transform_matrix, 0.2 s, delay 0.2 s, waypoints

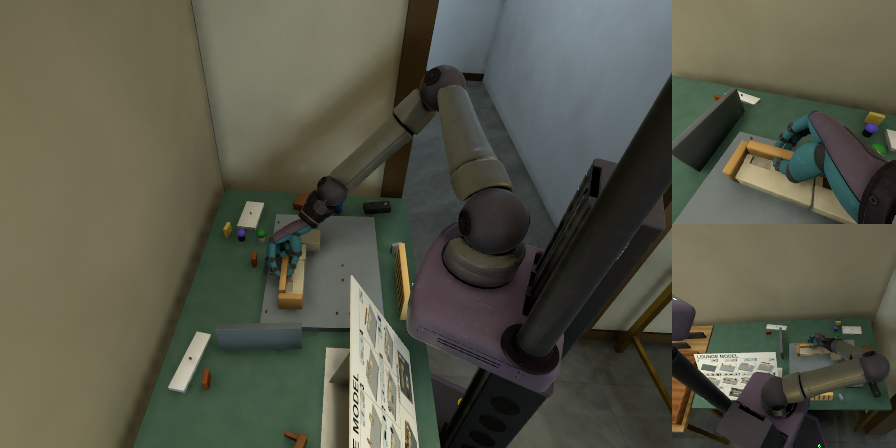R 482 52 69, -27 55 -79, 89 46 1, 10, tips 15 34 124, 23 59 125, 6 59 125, -10 42 56, -22 42 51. Base. Camera 74 635 889, 31 -66 -68, -89 -46 4
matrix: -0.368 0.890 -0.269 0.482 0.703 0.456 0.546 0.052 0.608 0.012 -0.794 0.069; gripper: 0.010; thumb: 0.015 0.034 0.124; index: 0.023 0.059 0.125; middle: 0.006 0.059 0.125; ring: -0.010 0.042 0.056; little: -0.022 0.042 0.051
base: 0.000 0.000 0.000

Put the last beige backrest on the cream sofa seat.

matrix: -0.357 0.891 -0.281 0.482 0.702 0.454 0.548 0.052 0.616 -0.002 -0.787 0.069; gripper: 0.000; thumb: 0.016 0.041 0.122; index: 0.023 0.055 0.124; middle: 0.006 0.056 0.124; ring: -0.011 0.043 0.056; little: -0.021 0.041 0.052
